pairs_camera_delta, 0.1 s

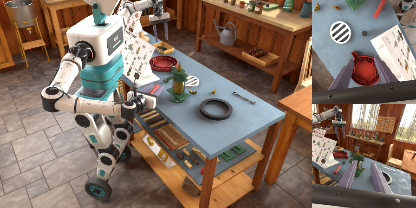R 4 -80 1297, 44 -41 80, 90 25 -37, 40. L 38 -449 1872, 12 82 56, -98 20 -9, 60. Base. Camera 1037, -1 -81 -59

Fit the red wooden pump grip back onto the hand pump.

R: position x=+0 y=+0 z=+0 rotation rx=+0.0 ry=+0.1 rz=+0.0 | L: position x=-12 y=+24 z=-58 rotation rx=+1.0 ry=+6.8 rz=+6.9 | base forward=+0 left=+0 turn_left=+0.0
